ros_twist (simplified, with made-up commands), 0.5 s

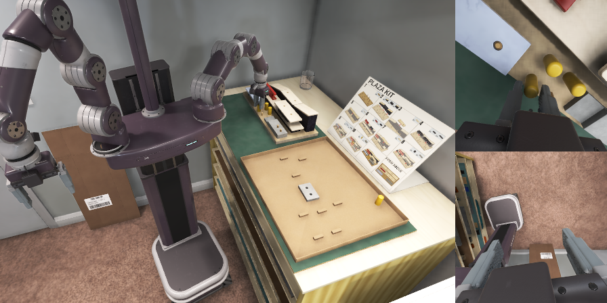R 246 -369 352, 0 0 -100, 0 -100 0, 94. L -215 611 70, 0 0 -100, 95 31 0, 28. Base. Camera 896 -166 919, -67 34 -66, 47 88 -2

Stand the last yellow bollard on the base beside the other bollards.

right_twist: {linear: {x: 0.000, y: 0.000, z: 0.000}, angular: {x: 0.00, y: 0.00, z: 0.00}}
right_gripper: {position: 0.094}
left_twist: {linear: {x: 0.000, y: 0.001, z: 0.080}, angular: {x: 0.00, y: 0.00, z: 0.00}}
left_gripper: {position: 0.028}
cmd_vel: {linear: {x: 0.000, y: 0.000}, angular: {z: 0.000}}
